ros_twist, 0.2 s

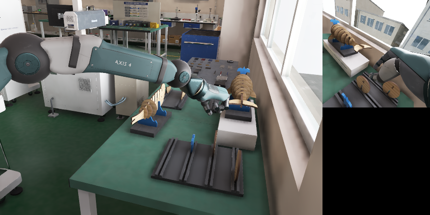R 168 835 201, -25 39 -89, 55 81 20, 7, tips 15 31 124, 16 63 125, 6 44 74. Base. Camera 664 217 541, -72 57 -40, 61 79 3

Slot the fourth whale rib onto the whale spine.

twist: {linear: {x: 0.008, y: 0.020, z: 0.002}, angular: {x: 0.10, y: 0.55, z: -0.42}}
gripper: {position: 0.008}
thumb: {thumb_x: 0.000, thumb_y: 0.000, thumb_z: 0.000}
index: {index_x: 0.000, index_y: 0.000, index_z: 0.000}
middle: {middle_x: 0.000, middle_y: 0.000, middle_z: 0.000}
cmd_vel: {linear: {x: 0.000, y: 0.000}, angular: {z: 0.00}}
